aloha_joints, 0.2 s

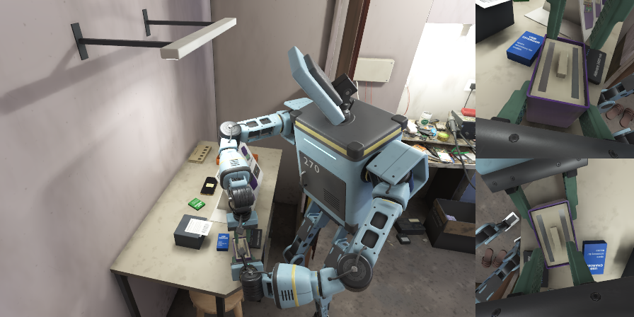R joints 106 10 -106 86 93 -73 7, 463 3 117, 0 2 -100, 93 -37 -1, 32. L joints 71 25 -78 63 -52 67 -95, 479 35 44, -30 -81 -50, -94 35 -1, 59. Torso joints 488. Base. Camera 833 641 973, -40 -73 -55, -87 49 -1
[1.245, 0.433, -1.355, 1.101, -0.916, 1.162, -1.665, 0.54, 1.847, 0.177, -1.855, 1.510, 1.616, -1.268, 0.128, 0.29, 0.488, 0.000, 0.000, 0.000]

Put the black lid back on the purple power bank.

[1.242, 0.431, -1.355, 1.096, -0.914, 1.164, -1.670, 0.45, 1.871, 0.249, -1.892, 1.685, 1.588, -1.243, 0.316, 0.59, 0.488, 0.000, 0.000, 0.000]
